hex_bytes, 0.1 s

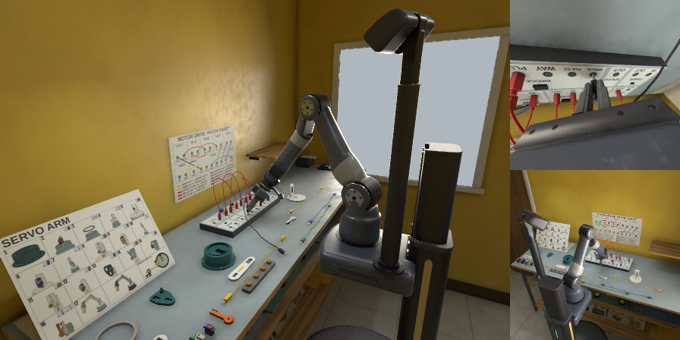R -39 539 1257, -59 81 2, -4 0 -100, 11. Base. Camera 606, -1 27 96, 100 3 0

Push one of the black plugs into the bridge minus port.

815803816800800800FFB800800800
